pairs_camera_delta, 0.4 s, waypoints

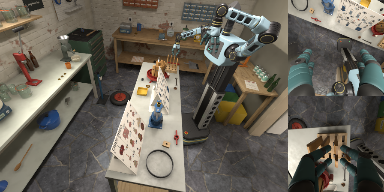R 406 -549 1896, -5 75 66, 98 18 -13, 21, tips 19 -19 131, 19 18 131, -19 18 131, -19 -18 131. L 438 -332 986, -5 75 66, -20 -65 73, 112, tips 19 66 131, 19 -66 131, -19 -66 131, -19 66 131. Base. Camera 1022, 6 -75 -66

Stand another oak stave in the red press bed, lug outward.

R: position x=-1 y=+25 z=+20 rotation rx=+0.1 ry=-0.6 rz=+0.0 grip=+1 thumb thumb_x=+0 thumb_y=+1 thumb_z=+0 middle middle_x=+0 middle_y=+0 middle_z=+0 ring ring_x=+0 ring_y=+0 ring_z=+0 | L: position x=+0 y=+0 z=+0 rotation rx=+0.1 ry=+0.0 rz=+0.0 ring ring_x=+0 ring_y=+0 ring_z=+0 | base forward=+0 left=+0 turn_left=+0.0
